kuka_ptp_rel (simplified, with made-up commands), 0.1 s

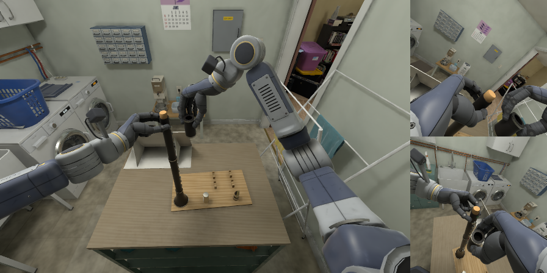R joints 13 78 -37 77 76 -97 11, 514 5 541, -25 23 -94, 67 75 0, 24, tips 15 26 124, 21 66 126, 3 65 126, -13 59 121, -27 61 109. L joints 64 86 -94 117 20 -23 148, 540 88 521, 34 -91 -26, -94 -35 0, 23, tips 15 -26 124, 24 -63 125, 6 -64 125, -10 -43 56, -22 -42 51. Torso joints 807. Base. Head -5 42. Camera 118 -7 835, 74 -6 -67, -9 -100 0

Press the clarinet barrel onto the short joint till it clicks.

R: PTP_REL {A1 -1.88, A2 3.59, A3 1.09, A4 -4.23, A5 1.12, A6 -1.17, A7 -1.26}
R: GRIP(9.4)
L: GRIP(7.8)
